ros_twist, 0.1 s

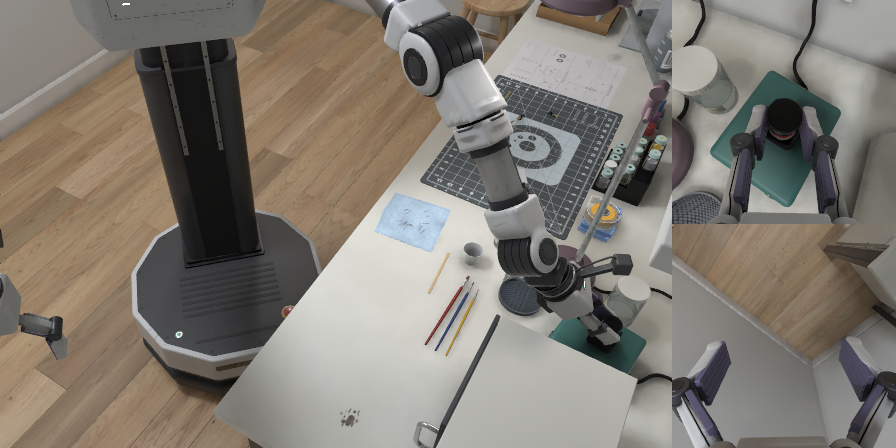R 680 -247 277, 0 0 -100, 0 100 0, 96. L 714 597 100, 31 67 -68, 91 -41 0, 29. Camera 1133 33 941, -65 17 -74, 24 97 1

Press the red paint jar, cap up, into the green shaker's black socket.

right_twist: {linear: {x: 0.000, y: 0.000, z: 0.000}, angular: {x: 0.00, y: 0.00, z: 0.00}}
right_gripper: {position: 0.096}
left_twist: {linear: {x: 0.000, y: 0.000, z: 0.000}, angular: {x: 0.00, y: 0.00, z: 0.00}}
left_gripper: {position: 0.000}
